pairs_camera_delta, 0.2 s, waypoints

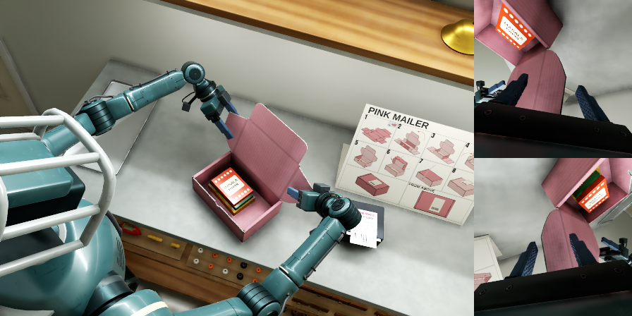R 184 96 1187, -36 -18 91, -92 -7 -38, 58. L -12 -100 1296, 56 71 42, 24 -63 74, 86. Base. Camera 1186, 7 -54 -84

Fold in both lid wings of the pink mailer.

R: rotation rx=+0.0 ry=+0.1 rz=-0.1 | L: position x=+0 y=+0 z=+0
